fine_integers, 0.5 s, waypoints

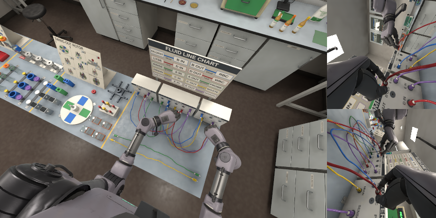R 487 -172 166, 75 1 -66, 19 96 22, 2, tips 15 34 124, 21 58 125, 5 45 63, -12 43 55, -28 41 50. L 484 51 165, 77 -25 -59, -22 76 -61, 2, tips 15 -34 124, 21 -58 126, 5 -46 62, -12 -43 56, -28 -40 51. Base. Camera 211 23 926, 33 15 -93, 42 -91 0
48727,-17208,16568,3363,22782,1639,196,1485,3442,12386,2139,5786,12531,500,4490,6276,-1179,4294,5539,-2791,4085,5011,48434,5104,16455,-6012,21986,-6392,230,1466,-3426,12378,2135,-5752,12559,500,-4559,6199,-1180,-4317,5580,-2772,-4002,5069,0,0,0

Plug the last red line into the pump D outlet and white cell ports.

51320,-16908,13500,3007,22957,1852,0,1865,4907,11923,2040,4408,11963,500,4488,6285,-1168,4298,5531,-2769,4093,5004,50974,4011,13420,-5479,22031,-6669,35,1765,-4831,11893,2030,-4299,11962,500,-4562,6190,-1182,-4313,5587,-2731,-3930,5127,38,-16,0
